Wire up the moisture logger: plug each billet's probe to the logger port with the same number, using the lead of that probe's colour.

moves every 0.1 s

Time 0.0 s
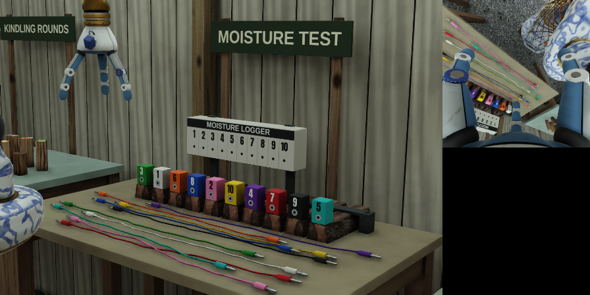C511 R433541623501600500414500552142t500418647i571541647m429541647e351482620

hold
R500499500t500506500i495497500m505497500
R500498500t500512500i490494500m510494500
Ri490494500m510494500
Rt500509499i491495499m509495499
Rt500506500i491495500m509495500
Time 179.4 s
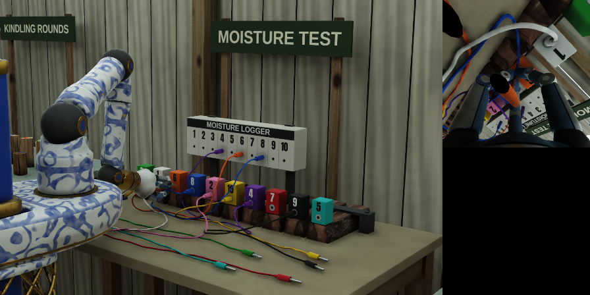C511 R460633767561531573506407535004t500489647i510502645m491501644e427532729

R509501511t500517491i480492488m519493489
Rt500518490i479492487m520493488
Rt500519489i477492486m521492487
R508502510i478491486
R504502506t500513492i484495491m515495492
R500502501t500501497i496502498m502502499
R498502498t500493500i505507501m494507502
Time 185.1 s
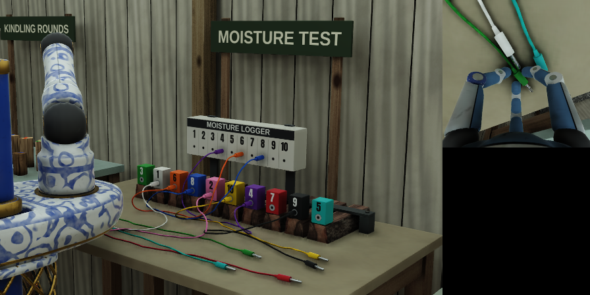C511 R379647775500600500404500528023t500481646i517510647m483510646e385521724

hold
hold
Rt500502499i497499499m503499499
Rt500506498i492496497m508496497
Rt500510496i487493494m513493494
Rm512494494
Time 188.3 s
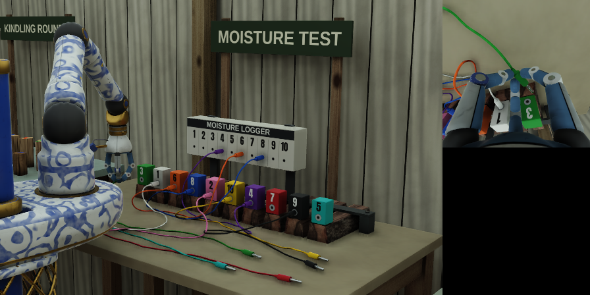C511 R420629781501600502500498600010t500487644i514508645m490503643e396514722

R512509509501518500500
R509508508500515499500
R506506505500511499500e496510506
R503503502501505500500e497505503
hold
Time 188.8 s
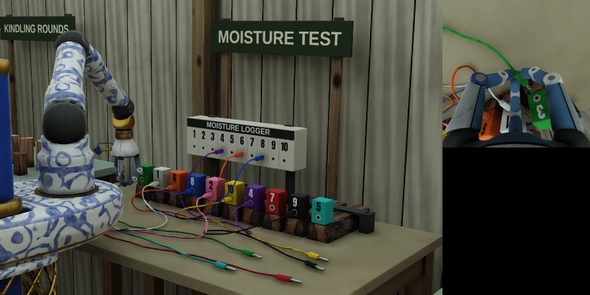C511 R425632784502600502524498597010t500487644i514508645m490503643e396519725

hold
R499500500500500500500
hold
R500499501500501500500
R502499504500503500500
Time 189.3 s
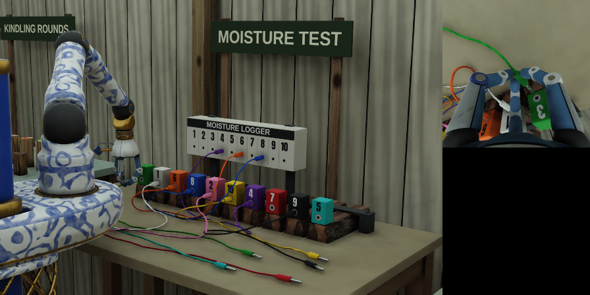C511 R425632785502600502524497597010t500487644i514508645m490503643e396519725

R504499507501505500500
R506499509501504500500
R506499508500502500500
R506500507
R506500506501500499500
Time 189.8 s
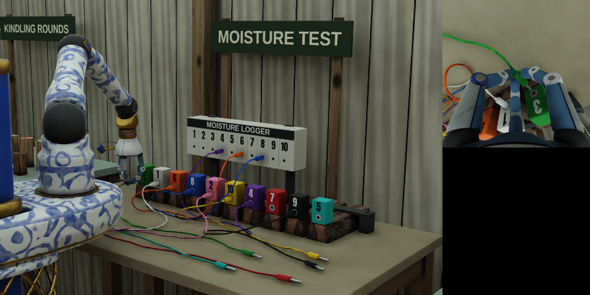C511 R427632788502600502529497596010t500487644i514508645m490503643e397522727

R505500505503500497500
R503500504505500496500
R503500504504500497500
R505499506
R506499507m507499497
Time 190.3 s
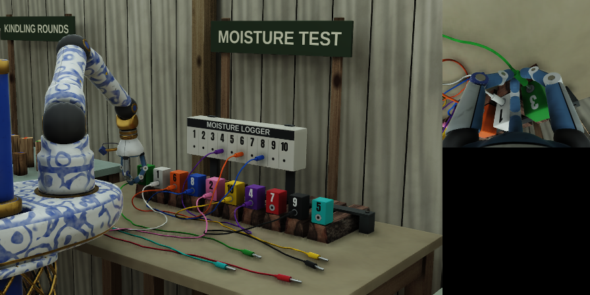C511 R429632791506600507529491595010t500487644i514508645m491502643e396522727

R506499507m507500497
R505500505t500507497
hold
hold
R500500500504501499500t500506498i491496496m505501499
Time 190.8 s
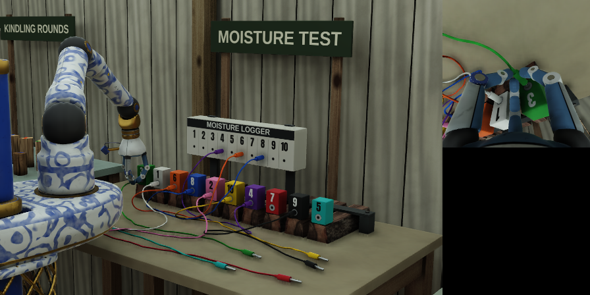C511 R431632793506600507529491595010t500486645i514507645m491501643e397523728

R498500498508501498500t500502499i497499498m502500499
R497501496514502497500t500499500i501500500m499500500
R496502496517503496500t500498500i501500500m499500500
R495502495518504496500t500497500i501500500m498501500
R495502495518504495500
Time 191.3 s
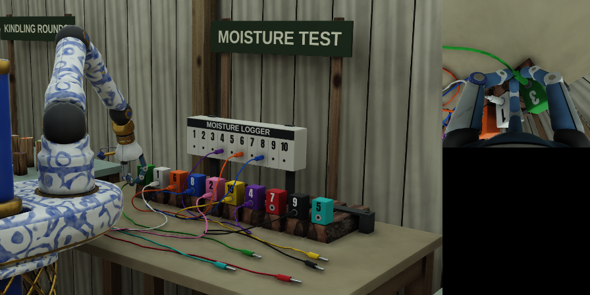C511 R430633792513594530532467589014t500484645i516508646m489502643e397514722

R496501494518504494500
R496501494518505493500
R496501495518505492500t500501500
R496501496517505491500
R496501497517505490500
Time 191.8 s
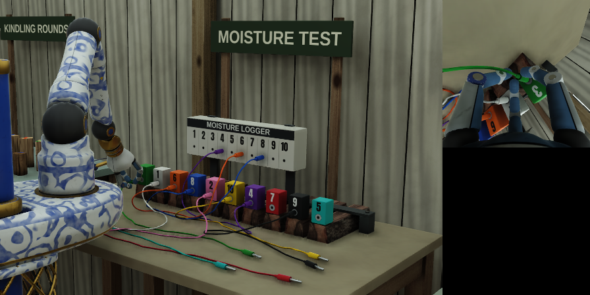C511 R428633789529578556533437571015t500484645i516508646m488502643e406510719

R496501497516505489500t500499501m498503501
R496501497515505488500t500497501i501501500m496505502
R496502497513505488500t500496502i501502501m495506503
R497501498508504492500t500495502
R499500499t500496502m497503502
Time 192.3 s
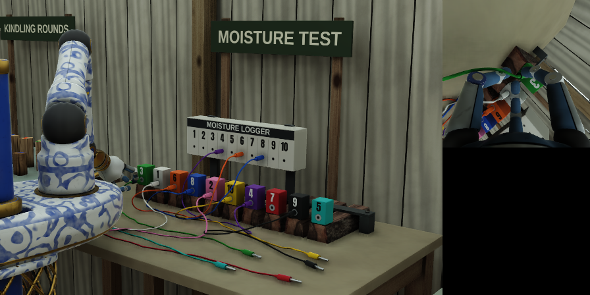C511 R427633788547556568524418552022t500481646i517509646m484508646e398519725

R500500500501500499500t500497501
Rm499502501
R500500500
Rm500501500
R500500500501500499500t500503500i497499500m503499500
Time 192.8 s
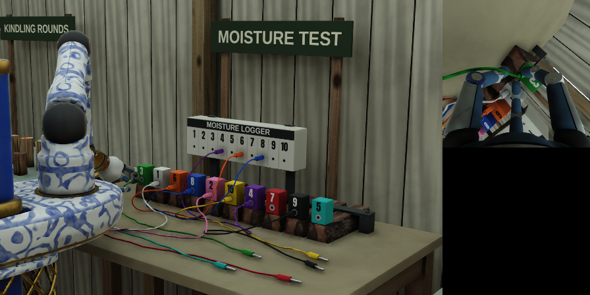C511 R427633788547555569523417551025t500478647i517510647m483510647e397519725

R499501499505502494500t500506500i496498500m505497500
R497502498510504489500i495497500
R496502497512504486500t500506500i495497500m505497500
R497502497511503485500t500506500i495497500m505497500
R499501500507502490500t500506500i496497500m505497500
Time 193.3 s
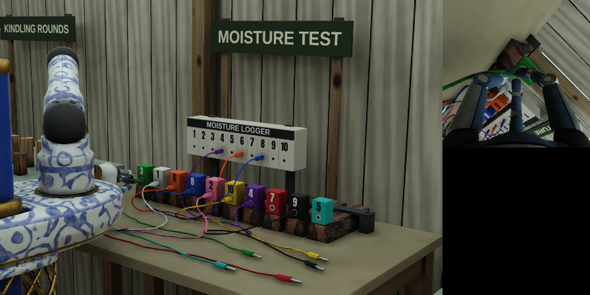C511 R426634787560533573507407536009t500487647i511506647m489506647e388531730

R502501503t500509496i489494494m511493494
R503500504t500502500i498499500m502499500
R503499503t500501500
R505499505i500501500m500501500
R507500508t500506497i494497497m506497497
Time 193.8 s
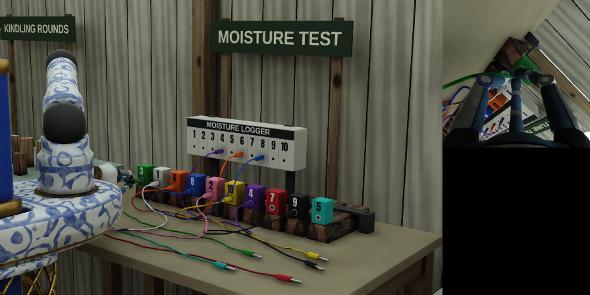C511 R427633788561531573506406535004t500489647i509505647m493503645e387533731

R509500511t500509496i490495495m509496496
R511500515t500507496i492496496m506497498
R514501518t500508496i490496495m507497498
R515502520t500509495m507498498
R515503519t500514493i486496493m510498497
